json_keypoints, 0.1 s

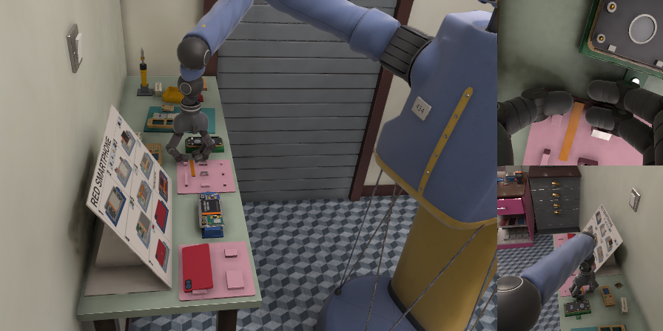R 675 -434 8, 1 1 -100, -100 1 -1, 13, tips 0 -19 159, 15 17 160, -15 17 160. Camera 998 709 800, -35 -75 -56, -92 38 7
{"arm": {"points": [673.9, -434.3, 127.8, 691.2, -433.8, 7.9, 658.4, -433.5, 7.7], "thumb": [0.0, -18.6, 159.0], "index": [15.2, 16.6, 159.8], "middle": [-15.2, 16.7, 159.8]}}

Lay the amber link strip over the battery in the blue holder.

{"arm": {"points": [674.2, -433.9, 128.2, 690.6, -433.4, 8.3, 659.5, -433.1, 8.1], "thumb": [0.0, -16.1, 158.5], "index": [15.2, 14.7, 159.8], "middle": [-15.2, 14.7, 159.7]}}
